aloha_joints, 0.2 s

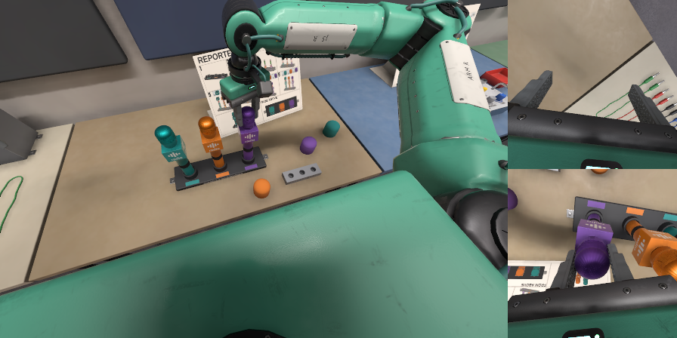R joints 99 37 -86 118 -80 95 -118, 476 -112 226, 0 -1 -100, -33 94 -1, 43. L joints 100 80 -76 113 -78 111 -107, 448 460 297, -1 0 -100, -60 80 1, 110. Torso joints 592. Base. Camera 119 -19 566, 48 -15 -86, -30 -95 0
[1.744, 1.402, -1.328, 1.979, -1.368, 1.945, -1.875, 1.00, 1.722, 0.642, -1.510, 2.056, -1.399, 1.651, -2.053, 0.39, 0.592, 0.000, 0.000, 0.000]

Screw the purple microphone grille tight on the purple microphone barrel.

[1.744, 1.403, -1.328, 1.979, -1.368, 1.945, -1.875, 1.00, 1.722, 0.642, -1.509, 2.056, -1.399, 1.651, -2.053, 0.30, 0.592, 0.000, 0.000, 0.001]
